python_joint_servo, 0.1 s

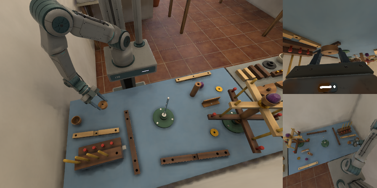R joints 43 43 -20 132 74 59 2, 339 -195 103, 48 52 -71, -75 66 -2, 54. Torso joints 551. Base. Camera 767 -11 799, -53 9 -84, 24 97 -5
arm.servo_j([0.749, 0.748, -0.347, 2.312, 1.284, 1.035, 0.030])
arm.gripper.move(0.054)
torso.move(0.551)
base.move(0.000, 0.000, 0.000)

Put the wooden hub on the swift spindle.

arm.servo_j([0.636, 0.650, -0.316, 2.351, 1.231, 1.011, 0.105])
arm.gripper.move(0.045)
